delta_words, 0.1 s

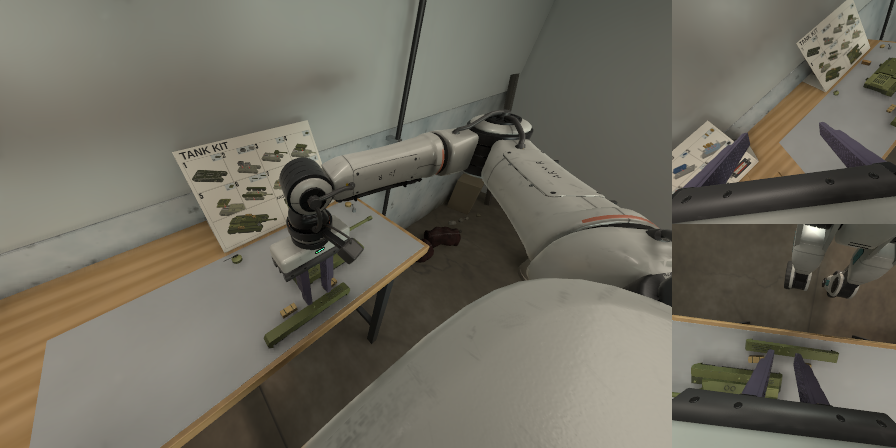R -40 421 258, 0 100 0, -79 0 -61, 37. L -471 161 66, -23 66 71, 96 25 7, 128. Base. Camera 513, 0 67 75, 100 0 0

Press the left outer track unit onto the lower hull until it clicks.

R down 17 L right 0 B500500500
